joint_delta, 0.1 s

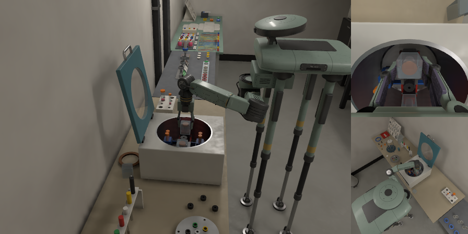R joints -94 104 73 118 70 97 62, 569 214 187, 0 0 -100, -100 -1 0, 52. Torso joints 597. Base. Camera 447 1542 1036, 11 -85 -52, -99 -13 0

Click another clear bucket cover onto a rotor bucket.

R499498503502502498500488
